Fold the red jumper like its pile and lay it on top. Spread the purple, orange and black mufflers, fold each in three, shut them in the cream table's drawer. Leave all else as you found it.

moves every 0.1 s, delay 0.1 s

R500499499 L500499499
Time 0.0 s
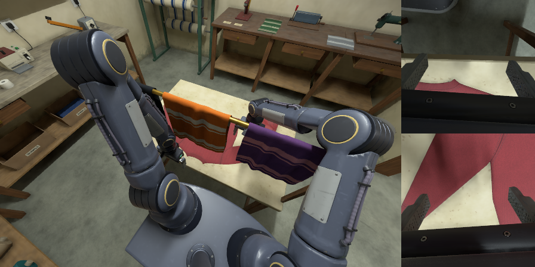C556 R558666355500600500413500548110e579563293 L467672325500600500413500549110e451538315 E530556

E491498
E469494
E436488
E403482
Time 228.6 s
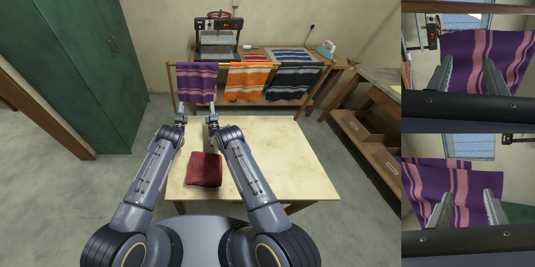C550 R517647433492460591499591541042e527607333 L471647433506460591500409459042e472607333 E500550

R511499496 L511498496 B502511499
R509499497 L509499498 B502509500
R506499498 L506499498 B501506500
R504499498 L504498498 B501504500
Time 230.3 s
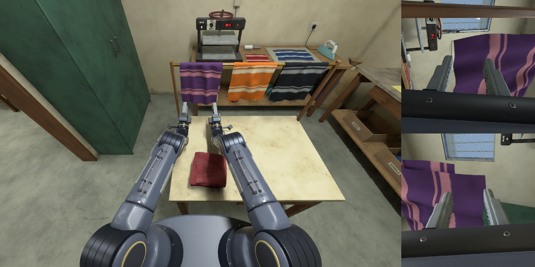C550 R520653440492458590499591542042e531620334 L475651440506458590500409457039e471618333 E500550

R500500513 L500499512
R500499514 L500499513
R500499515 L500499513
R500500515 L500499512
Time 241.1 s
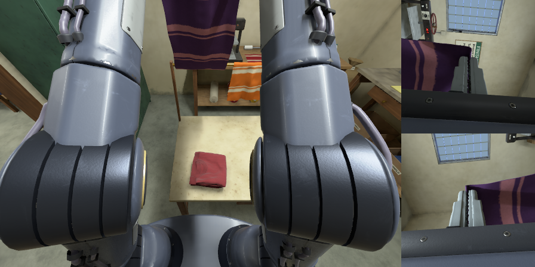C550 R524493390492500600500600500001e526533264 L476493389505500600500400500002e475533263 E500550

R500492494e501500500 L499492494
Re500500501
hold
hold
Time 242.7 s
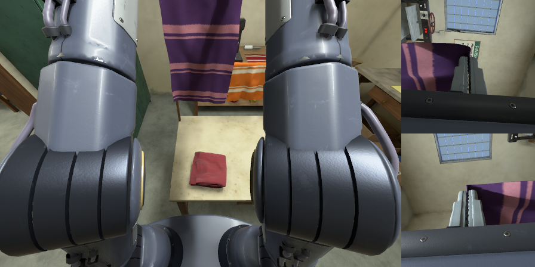C550 R524490388492500600500600500001e526533264 L476490387505500600501400500002e475532263 E500550

B500491500
B500481500
B500469500
L506499498500500500500 B500458500
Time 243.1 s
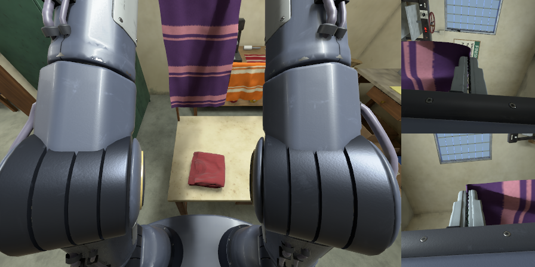C550 R525490388492500600500600500001e529533264 L476490387506500600500400500002e478533263 E500550

B500450500
B500444500
B500438500
B501433500
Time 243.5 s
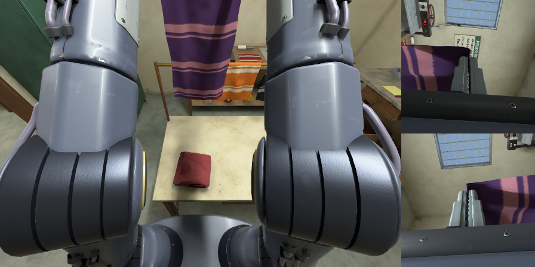C550 R525490388492500600500600500001e530533264 L476490387505500600500400500002e479532263 E500550

B501432500
B500432501
B500434501
B500438500
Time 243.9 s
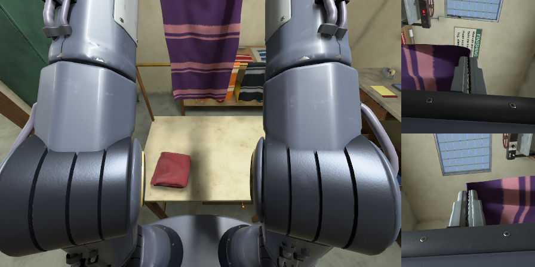C550 R525490388492500600500600500001e529533264 L476490387505500600500400500002e478533262 E500550

B500445500
B500453500
B500460500
B500470500
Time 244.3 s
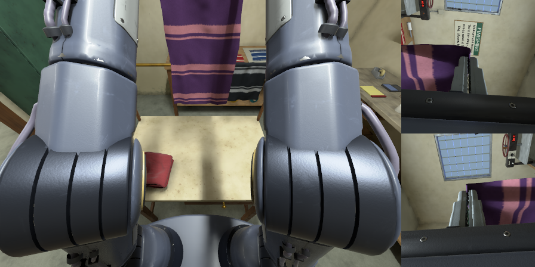C550 R524490388492500600500600500001e527533264 L476490387505500600500400500002e476532263 E500550

B500481500
hold
hold
hold
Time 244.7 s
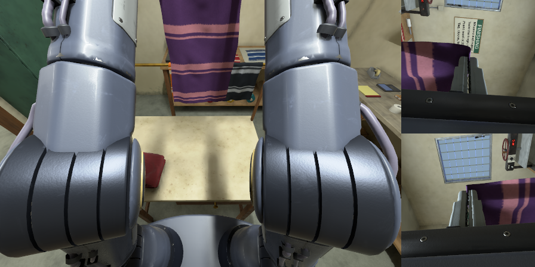C550 R524490388492500600500600500001e525533264 L475490387505500600500400500002e474532263 E500550

hold
hold
hold
hold
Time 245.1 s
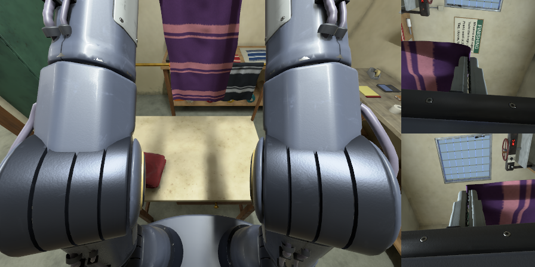C550 R525490388492500600500600500001e526533264 L476490387505500600500400500002e475533263 E500550

hold
hold
hold
hold
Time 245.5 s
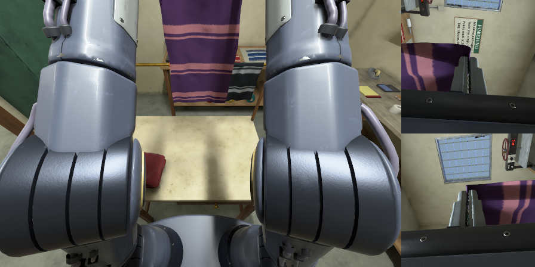C550 R524490388492500600500600500001e526533264 L476490387505500600500400500002e475533263 E500550

hold
hold
hold
hold
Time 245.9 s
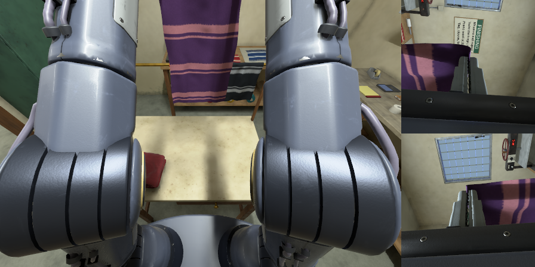C550 R524490388492500600500600500001e526533264 L476490387505500600500400500002e475533263 E500550

hold
hold
hold
hold
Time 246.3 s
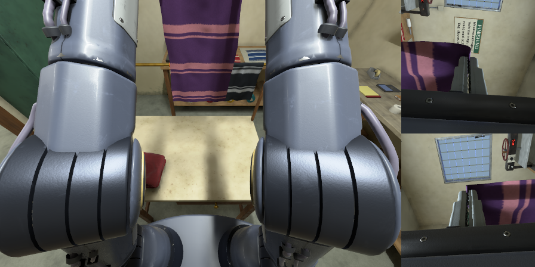C550 R524490388492500600500600500001e526533264 L476490387505500600500400500002e475533263 E500550

hold
hold
hold
hold
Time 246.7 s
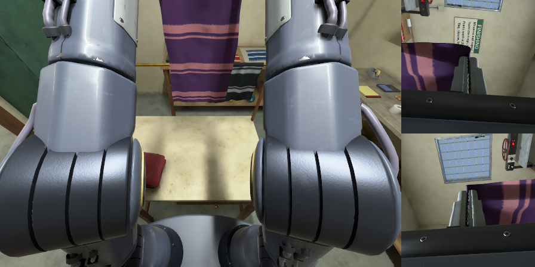C550 R524490388492500600500600500001e526533264 L476490387505500600500400500002e475533263 E500550

hold
hold
hold
hold
hold
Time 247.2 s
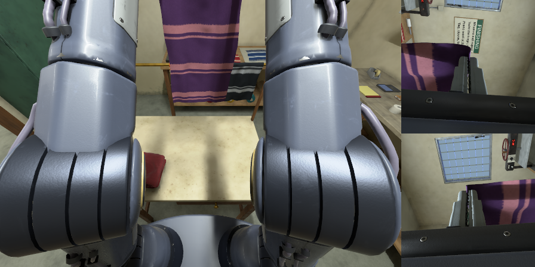C550 R524490388492500600500600500001e526533264 L476490387505500600500400500002e475533263 E500550

hold
hold
hold
hold
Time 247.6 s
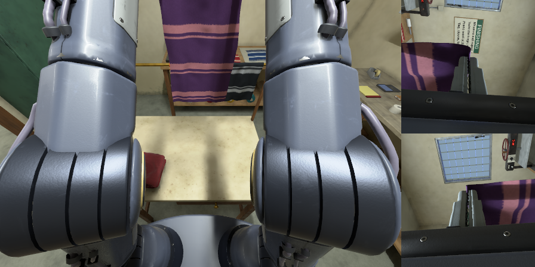C550 R524490388492500600500600500001e526533264 L476490387505500600500400500002e475533263 E500550

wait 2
R502505505499500500500 L501506505499500500500
R503512513 L503513513
R504520521498500500500 L505520521498500500500
R505526525497500500500 L505525525497500500500
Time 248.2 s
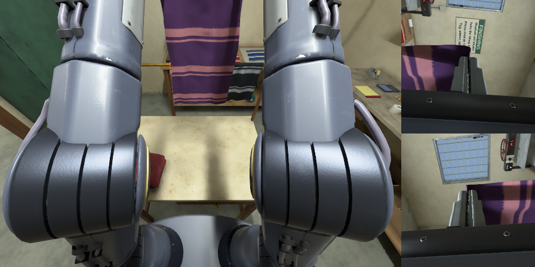C550 R525495394492502600500600498001e526533267 L477495393505502600500400502002e476533266 E500550

R505528525497500500500 L505528526497500500500
R504528524497500500500 L505528525497500500500
R504529523497500500500 L504529524497500500500
R504530524497500500500 L504530523497501500500
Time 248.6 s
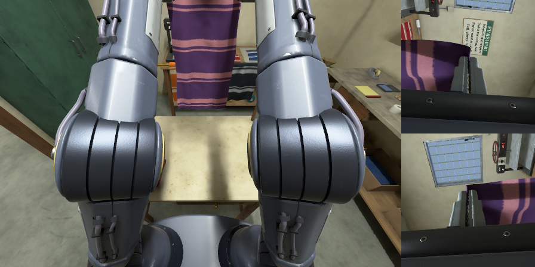C550 R527508405492506600500600494001e527535274 L479508405505506600500400506002e477536274 E500550

R504529523497500500500e500506519 L503530522497501500500
R503530522497500500500e499507519 L503531522496500500500
R502531520497500500500e500506518 L503531521497500500500
R502531519497499500500e502506517 L502530519497500500500
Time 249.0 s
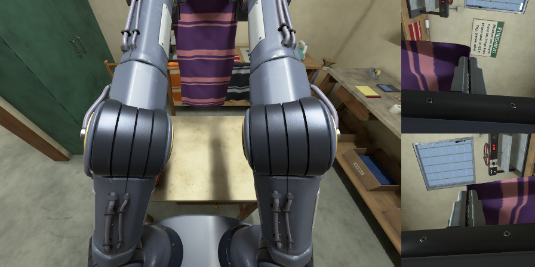C550 R528521415492511599500599489001e527537281 L480521415506511599500401511002e478539281 E500550

R501531518496499500500e501507518 L501532518497500500500
R501533518496500500500e500508519 L500533518496500500500
R500534518496500500500 L500533518496500500500
R500534517496500500500 L500534517496500500500e503511519
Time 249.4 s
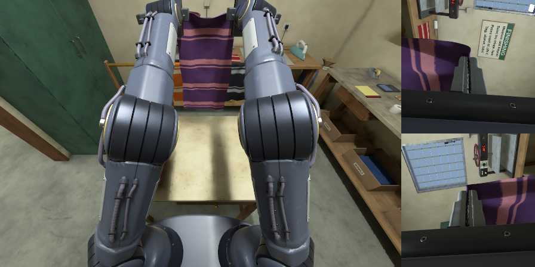C550 R529536424492516598500599484001e528540289 L480536423506516599500401516002e479542288 E500550

R500534516495500500500 L500535516495500500500e503512519
R500536516495500500500 L499536516495500500500e502512519
R499536515495500500500 L499536515495500500500
R500536513496500500500 L500537513496500500500
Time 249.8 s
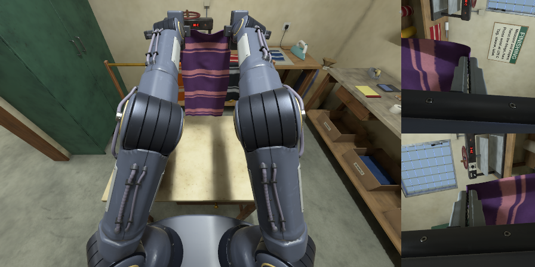C550 R529549430492522597500598478001e527543294 L480549430506522597500402522002e480545293 E500550

R500537510496500500500 L501537511496500500500
R501537508495500500500 L500536508495500500500
R500537507495500500500 L499537506494500500500
R499537505495500500500 L499537505495500500500
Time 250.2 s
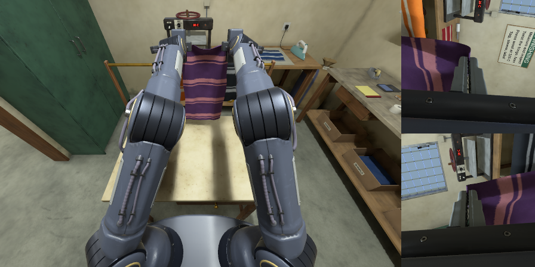C550 R529567436492529595500596471001e528547301 L480567435505530595500405530002e479550300 E500550

R500530503495500500500 L500530503496501500500
R500520501e496508508 L500521501497501500500
R500510499498500500500e496506505 L499510499
hold
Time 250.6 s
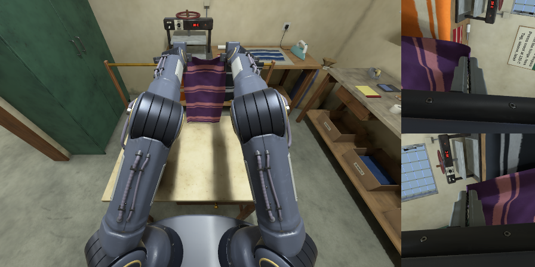C550 R529577437492534594500594466001e528549303 L480577436506534594500406534002e478551302 E500550

hold
hold
hold
hold
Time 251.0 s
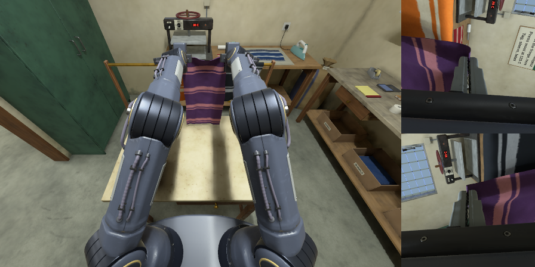C550 R529577437492534594500594466001e528550304 L480577436506534594500406534002e478551302 E500550

hold
hold
hold
hold
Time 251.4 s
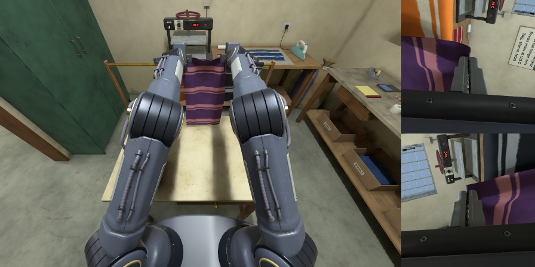C550 R529577437492534594500594466001e528550304 L480577436506534594500406534002e478551302 E500550

hold
hold
hold
hold
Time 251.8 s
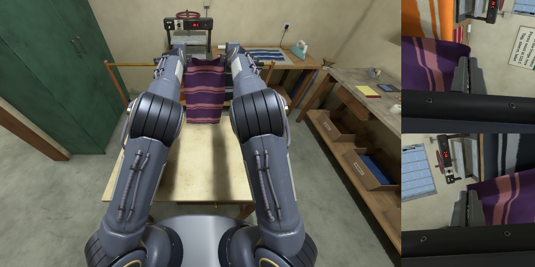C550 R529577437492534594500594466001e528550304 L480577436506534594500406534002e478551302 E500550

hold
hold
hold
hold
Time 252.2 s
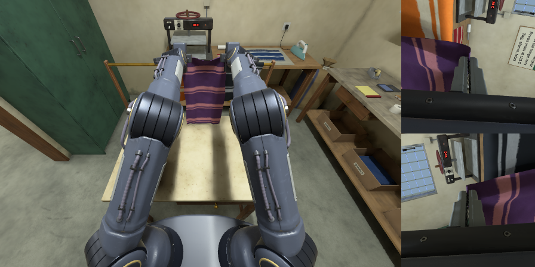C550 R529577437492534594500594466001e528550304 L480577436506534594500406534002e478551302 E500550

hold
hold
hold
hold
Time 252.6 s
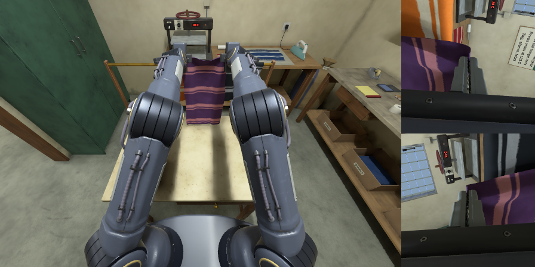C550 R529577437492534594500594466001e528550304 L480577436506534594500406534002e478551302 E500550

hold
hold
L500499499
hold
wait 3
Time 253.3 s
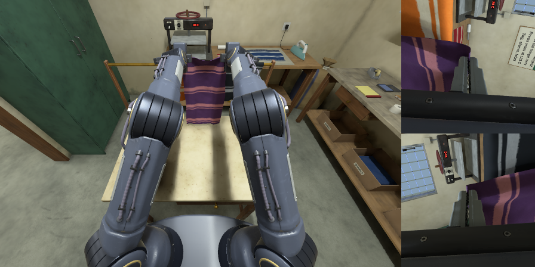C550 R529577437492534594500594466001e528550303 L480577436506534594500406534002e478552303 E500550

hold
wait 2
R501503491499500500500 L499503491499500500500
R502508483498500500500 L498508482498500500500
R501512474497500500500 L498512474496499500500e502488483
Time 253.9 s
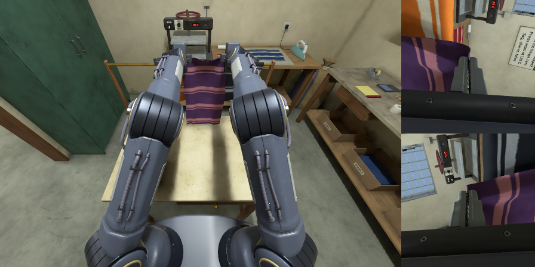C550 R529578435492535593500594465001e529547301 L480579434506535594500406535002e478549299 E500550

R500516469496500500500 L499516469495500500500e502487481
R501519468495500500500 L499519468495500500500
R500522468494500500500 L498521468495500500500
R500522469494500500500 L499522469495500500500
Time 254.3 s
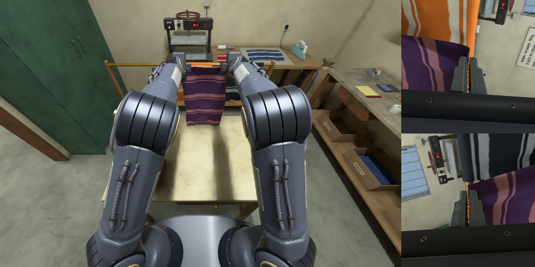C550 R530586423492541591500591459001e532541292 L479586422506540591500409541002e477543291 E500550

R500523470495500500500 L500523470495500500500
R500523470495500500500 L500523470495500500500
R500524470495500500500 L500524470495500500500
R500524471495500500500 L499524471494499500500
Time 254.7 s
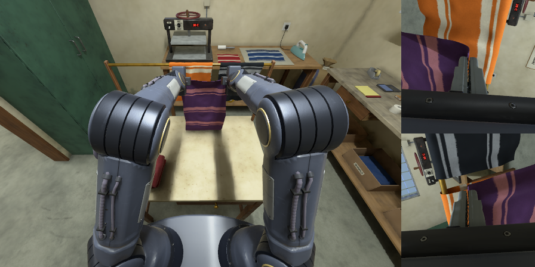C550 R530595412492546588500589454001e535537287 L480595411506546589500411546002e475539286 E500550

R499524471495500499500 L500524472494499500500
R500524472495501499500 L500524472495500500500
R500524472494501500500 L499524472495500501500
R500526471494500500500 L499525471494500501500
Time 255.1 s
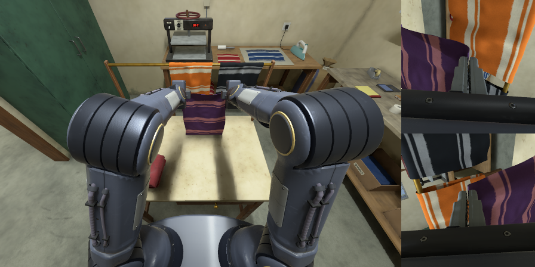C550 R530606399493553584501585447001e538534281 L479607398506553584499415553002e473536279 E500550

R501526471495500500500 L500525471494499500500
R501525472495501500500 L501525472495499500500
R500525473494501499500 L500526473495499500500
R499526473494500499500 L499526473494500500500
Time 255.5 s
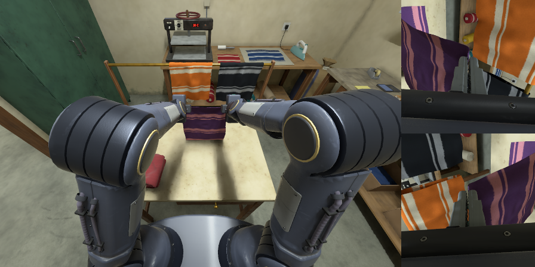C550 R530618387494560580500580440001e541533279 L480618386504560580499420560002e473535276 E500550

R499526473494500500500e511499501 L499525472494500500500
R500526473495500500500e512500502 L500526472494500501500
R500526473495500500500e508501503 L501526473495499501500
R500527472494500500500e506501505 L500527473494499500500
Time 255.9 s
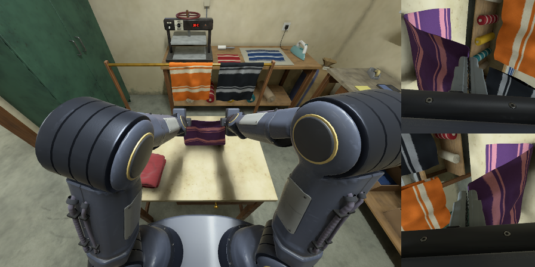C550 R530627377494565576501576435001e545533279 L480627376504565576499424565002e472535275 E500550

R500526473494501500500e505501507 L499526474494500500500
R499527474494501499500e504503508 L499527474494500500500
R500528474494500499500e503504510 L500527473495500500500e495502509
R500528473494500499500e502504511 L500527473494500501500e496503510
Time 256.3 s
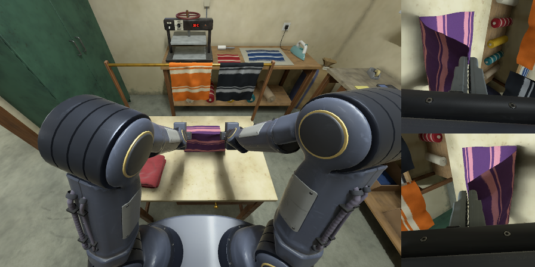C550 R530640365496572569501569428001e548534283 L480640364503572569499431572002e471535278 E500550

R500528472494500500500e501505513 L500527473493500501500e498503512
R500527473493501500500e499506513 L500528474493499500500e501505512
R500527474492500500500e498506514 L500527473493499500500
R500528473492500499500e497508516 L500528473492500500500
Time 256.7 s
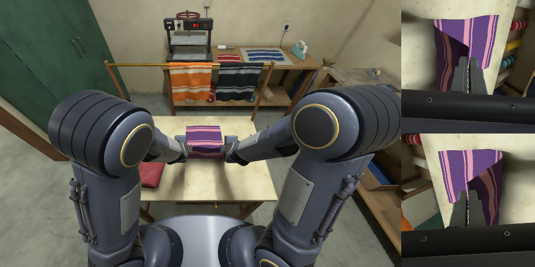C550 R530653353496578562501562422001e548536288 L480653353502578562499438578002e471537283 E500550

R500527473493500499500e497509517 L499527473492500501500
R500528473492501500500 L499528473492500501500
R500528474492501500500 L500528473493500500500
R500528475492500500500 L500528474493500500500
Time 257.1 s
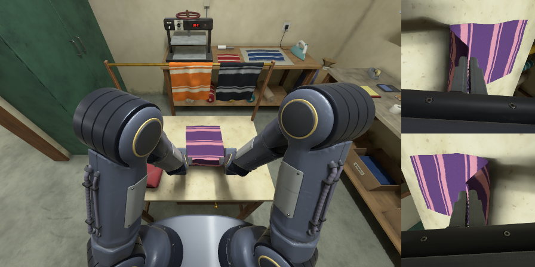C550 R531664343497585553500553415001e546540296 L480664342501585553499447585002e472541290 E500550

R499529474492500499500 L500529474492500500500
R500528475491500499500 L500528476491499501500
R500529475490500499500 L499529475490499501500
R500530475490500499500 L500531475489500501500
